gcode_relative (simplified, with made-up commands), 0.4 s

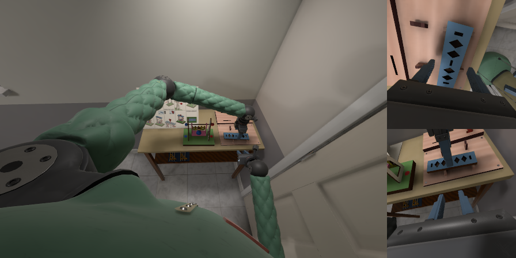R 616 -101 62, 70 32 -64, 42 -91 0, 33. L 764 -46 58, 0 0 -100, -94 -35 0, 78. Base. Head 23 52. Camera 131 29 817, 56 24 -79, 39 -92 0

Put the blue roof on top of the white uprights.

T2 G91 G1 X-0.3 Y1.0 Z-1.7
